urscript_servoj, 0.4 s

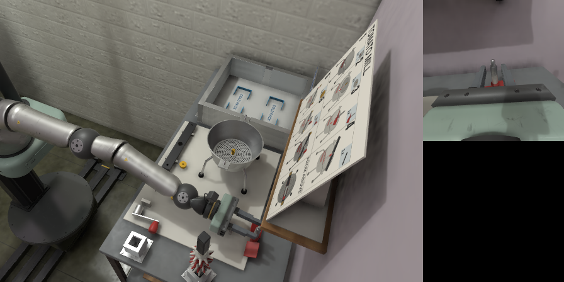R joints -5 84 -42 20 -12 -9 -126, 1004 -22 84, 100 -2 -7, -2 -100 0, 34. Torso joints 404. Base. Camera 966 -423 918, -18 60 -78, 93 37 7
servoj([-0.0940, 1.4617, -0.7358, 0.3577, -0.2163, -0.1490, -2.1952])
rq_move(176)
set_torso([0.404])
set_base([0.000, 0.000, 0.0000])

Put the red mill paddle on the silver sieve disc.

servoj([-0.0914, 1.4625, -0.7279, 0.3519, -0.2280, -0.1434, -2.1904])
rq_move(192)
